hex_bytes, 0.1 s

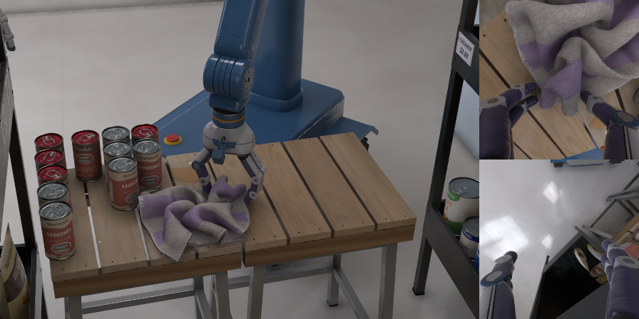R -514 676 1488, 0 100 0, 83 0 -56, 126, tips 0 -75 146, 12 74 147, -12 74 147. L -9 849 1207, 0 100 0, -96 0 29, 65, tips 0 42 145, 12 -40 146, -12 -40 146. Camera 1358, 1 54 84, 100 -1 0

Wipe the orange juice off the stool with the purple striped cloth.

8008008008008008000008008008008008008008008008007FB7F78148008008007C2800800800800800800800800800
